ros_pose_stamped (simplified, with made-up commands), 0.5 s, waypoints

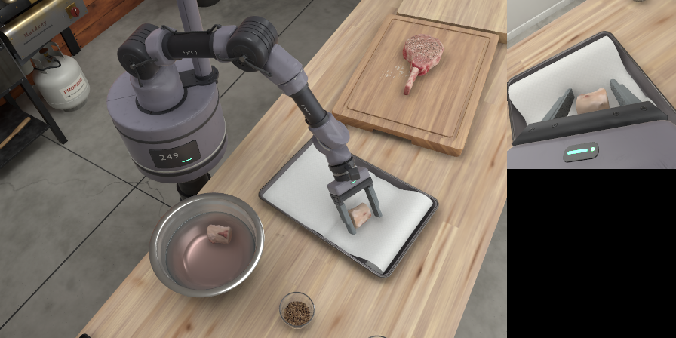R 489 489 931, 58 22 -79, 36 -93 0, 82. Camera 1058 165 1994, -62 5 -79, 20 98 -10
pose: {position: {x: 0.4892, y: 0.4885, z: 0.9309}, orientation: {x: -0.929, y: -0.174, z: -0.322, w: 0.058}}
gripper: {position: 0.0825}

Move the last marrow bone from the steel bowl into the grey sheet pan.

pose: {position: {x: 0.4734, y: 0.4611, z: 0.9909}, orientation: {x: -0.928, y: -0.174, z: -0.323, w: 0.059}}
